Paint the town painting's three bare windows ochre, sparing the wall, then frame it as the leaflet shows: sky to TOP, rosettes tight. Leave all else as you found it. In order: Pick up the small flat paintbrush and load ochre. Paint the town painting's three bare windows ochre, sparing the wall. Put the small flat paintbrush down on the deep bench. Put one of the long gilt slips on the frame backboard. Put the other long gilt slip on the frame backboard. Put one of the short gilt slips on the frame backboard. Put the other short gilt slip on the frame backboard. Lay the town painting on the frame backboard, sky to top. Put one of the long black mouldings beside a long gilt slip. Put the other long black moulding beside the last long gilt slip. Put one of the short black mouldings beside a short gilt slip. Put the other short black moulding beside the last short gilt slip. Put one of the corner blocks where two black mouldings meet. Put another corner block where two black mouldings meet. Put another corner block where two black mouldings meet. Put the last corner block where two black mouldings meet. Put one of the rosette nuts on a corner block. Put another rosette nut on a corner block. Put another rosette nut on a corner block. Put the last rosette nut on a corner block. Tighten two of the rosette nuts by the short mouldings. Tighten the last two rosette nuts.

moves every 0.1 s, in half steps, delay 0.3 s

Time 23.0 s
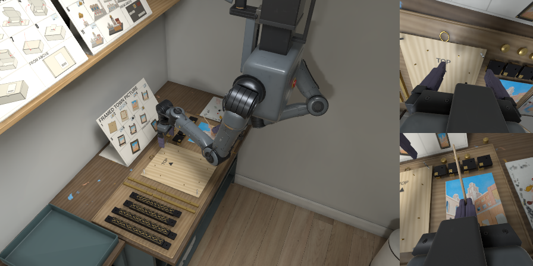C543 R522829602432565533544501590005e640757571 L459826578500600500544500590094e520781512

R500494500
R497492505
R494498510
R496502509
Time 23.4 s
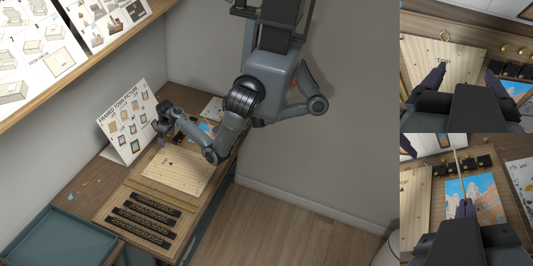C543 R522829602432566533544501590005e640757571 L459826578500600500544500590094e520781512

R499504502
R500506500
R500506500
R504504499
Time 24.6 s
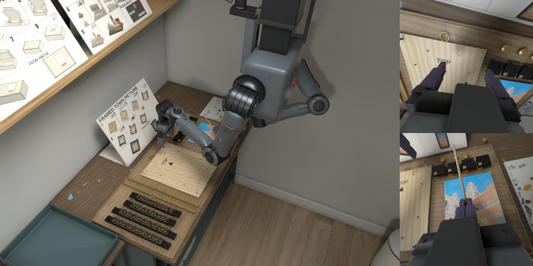C543 R523829603432565533544501590005e641757572 L459826578500600500544500590094e520781512

R482498517
R485502512
R495504503
R500506500
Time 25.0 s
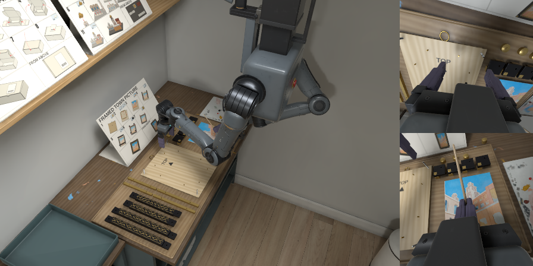C543 R523828604432566533544501590005e642757572 L459826578500600500544500590094e520781512

R502506499
R504502499
R507502496
R511502495
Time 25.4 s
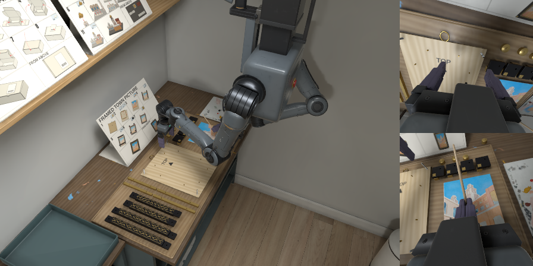C543 R522829605432566533544501590005e640758572 L459826578500600500544500590094e520781512

R511504493
R511504493
R511504493
R513504493
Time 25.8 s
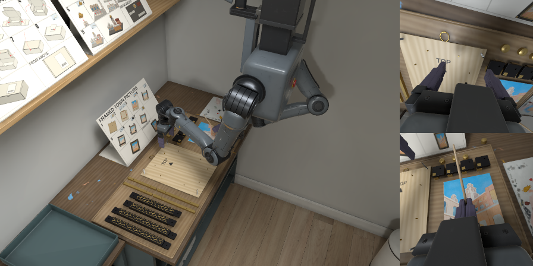C543 R523829604432565533544501590005e641757572 L459826578500600500544500590094e520781512

R513504493
R513504495
R513502495
R509498496
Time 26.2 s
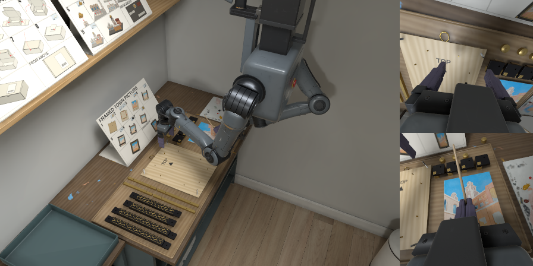C543 R524829603432565533544501590005e642756572 L459826578500600500544500590094e520781512

R502494501
R492494519
R486496535
R484498543
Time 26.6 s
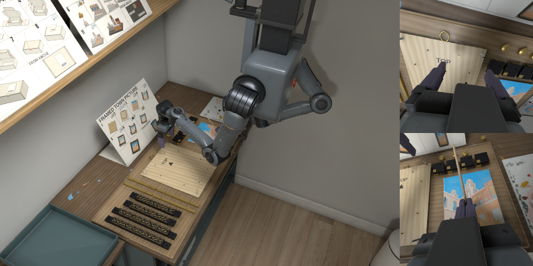C543 R527829602432566533544501590005e644755572 L459826578500600500544500590094e520781512

R487500538
R493502522
R500504506
R500506500
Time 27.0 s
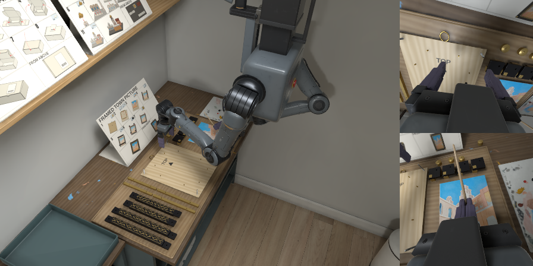C543 R524828610432566533544501590005e643758575 L459826578500600500544500590094e520781512

R500506500
R504504499
R507502496
R509498496
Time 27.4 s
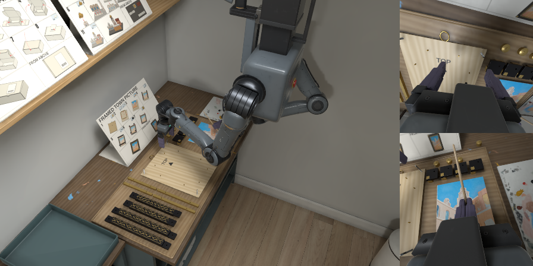C543 R523829611432566533544501590005e642759577 L459826578500600500544500590094e520781512

R506494498
R497492505
R490498511
R494502508
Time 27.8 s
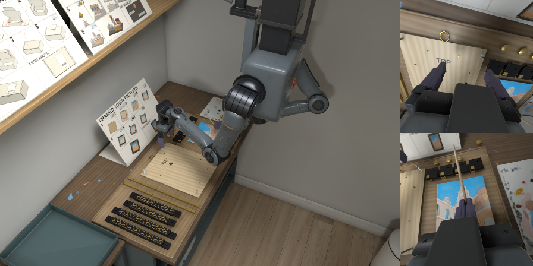C543 R524829611432566533544501590005e643759577 L459826578500600500544500590094e520781512

R499504502
R500506500
R500506500
R503504497
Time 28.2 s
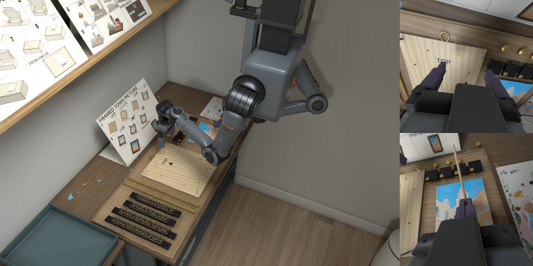C543 R523828612432566533544501590005e642759577 L459826578500600500544500590094e520781512

R509502496
R513502495
R513502495
R507498496
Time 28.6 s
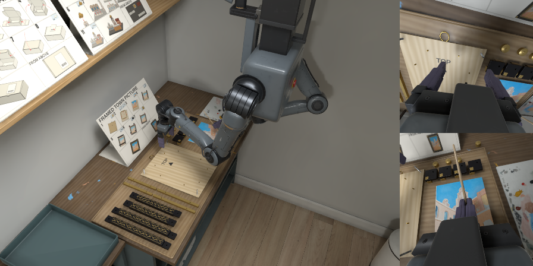C543 R523829612432565533544501590005e642759577 L459826578500600500544500590094e520781512

R501494498
R491492506
R485498514
R488502511
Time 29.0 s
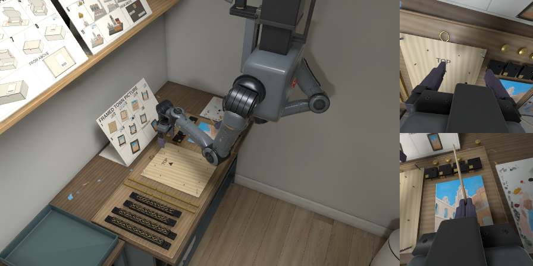C543 R525829611432566533544501590005e644758577 L459826578500600500544500590094e520781512

R497504503
R502506499
R502506499
R504504499
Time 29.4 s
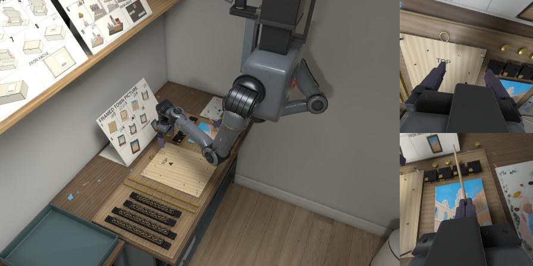C543 R523829613432566533544501590005e642760578 L459826578500600500544500590094e520781512

R507502496
R511502495
R513502495
R513502495
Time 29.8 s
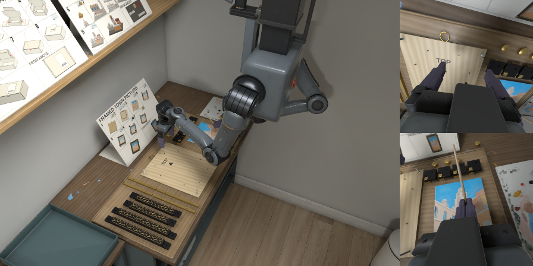C543 R524829613432565533544501590005e642760578 L459826578500600500544500590094e520781512

R511502493
R507502496
hold
hold
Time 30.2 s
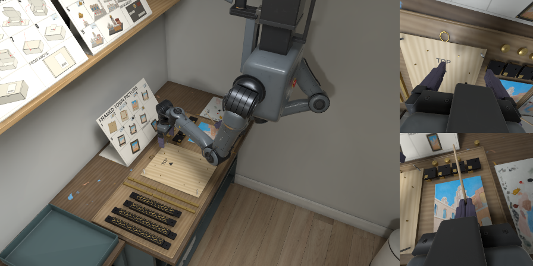C543 R526829612432565533544501590005e644758578 L459826578500600500544500590094e520781512

R501498498
R500494500
R490492509
R479498516
R482502511
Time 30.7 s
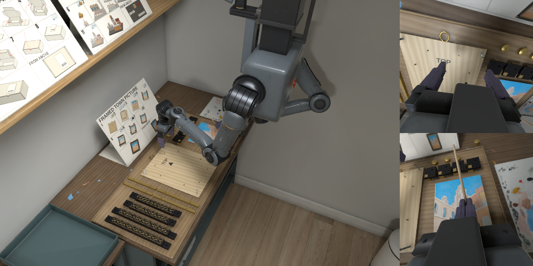C543 R527829612432566533544501590005e645757578 L459826578500600500544500590094e520781512

R495506503
R502506499
R502504499
R502502499
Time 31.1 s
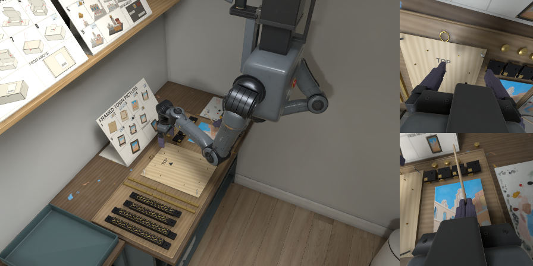C543 R523829614432566533544501590005e642760579 L459826578500600500544500590094e520781512

R508502498
R510502497
R511504495
R511504495
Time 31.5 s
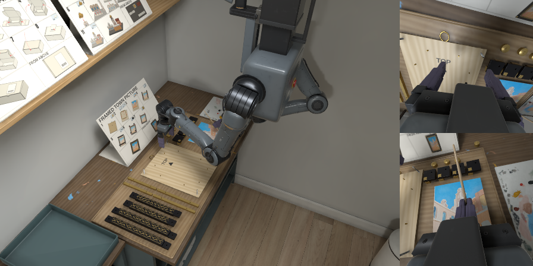C543 R524829614432566533544501590005e643760579 L459826578500600500544500590094e520781512

R513504495
R513504495
R513504495
hold
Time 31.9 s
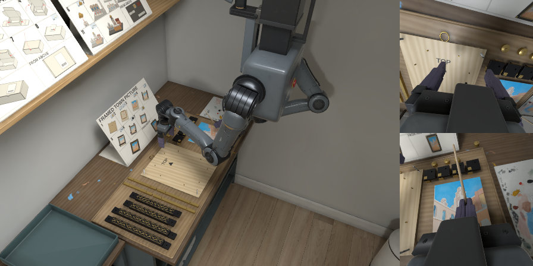C543 R525829613432565533544501590005e644758579 L459826578500600500544500590094e520781512

hold
hold
R504476501
R505452511
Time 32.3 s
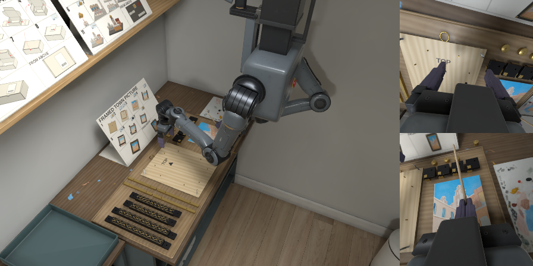C543 R527829613432565533544501590005e645757579 L459826578500600500544500590094e520781512

R507460550
R508484587
R511498605
R513504606
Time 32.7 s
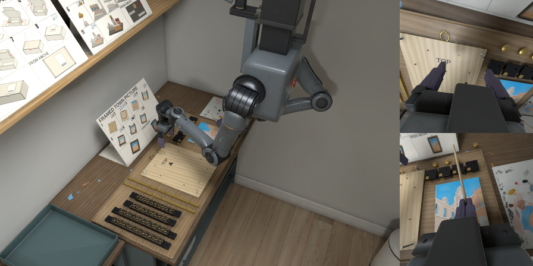C543 R528824614432566533544501590005e647756578 L459826578500600500544500590094e520781512

R513506604
R512506600
R510504586
R509504566
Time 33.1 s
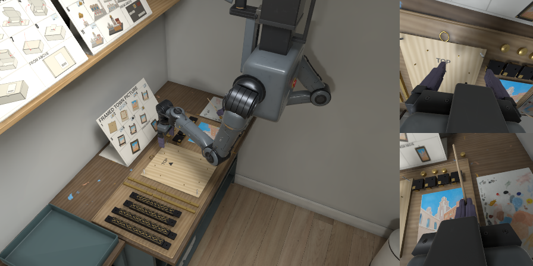C543 R530823638432565533544501590005e651759599 L459826578500600500544500590094e520781512

R505504536
hold
hold
hold
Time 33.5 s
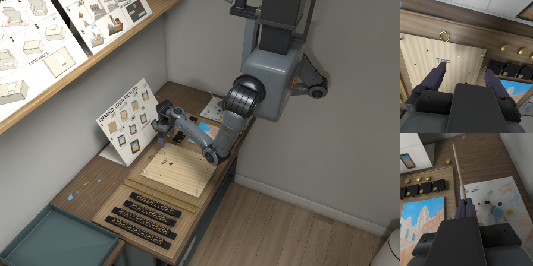C543 R532824654432566533544501590005e651759610 L459826578500600500544500590094e520781512

hold
hold
R484510508
R467522517
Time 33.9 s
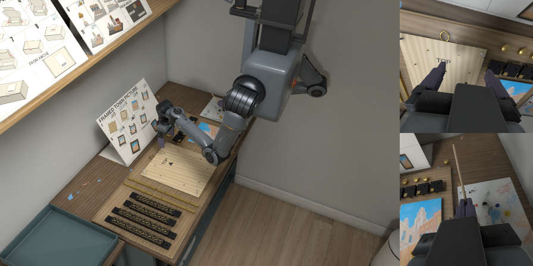C543 R532824655432566533544501590005e651759611 L459826578500600500544500590094e520781512

R458526519
R461526518
R476522512
R489516505
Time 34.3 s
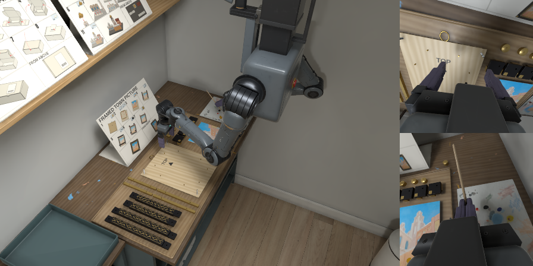C543 R527827658432565533544501590005e648762612 L459826578500600500544500590094e520781512

R498512501
R502508499
hold
R504504499
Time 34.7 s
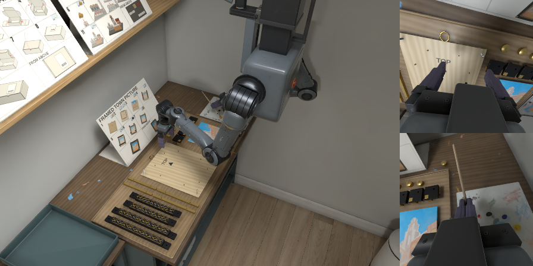C543 R522831660432566533544501590005e642767614 L459826578500600500544500590094e520781512

hold
R506504498501500498500
hold
hold
hold
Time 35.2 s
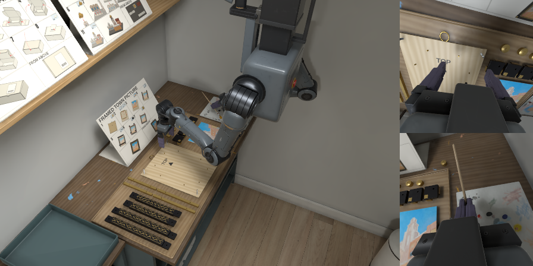C543 R523832660432565533544501590005e642767614 L459826578500600500544500590094e520781512

R503474497
R504448491
R509450464
R517468429
